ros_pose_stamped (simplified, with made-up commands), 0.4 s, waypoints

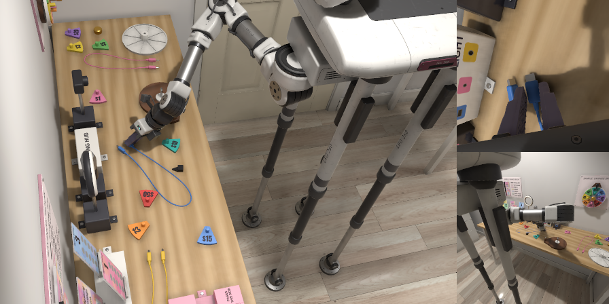R 697 -128 22, 58 -9 -81, -73 -51 -47, 18. Camera 836 941 1408, -26 -55 -79, -95 28 11
pose: {position: {x: 0.6967, y: -0.1277, z: 0.0219}, orientation: {x: -0.818, y: 0.484, z: -0.290, w: 0.114}}
gripper: {position: 0.0176}

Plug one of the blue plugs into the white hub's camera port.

pose: {position: {x: 0.7071, y: -0.1203, z: 0.0179}, orientation: {x: -0.867, y: 0.452, z: -0.184, w: -0.102}}
gripper: {position: 0.0178}
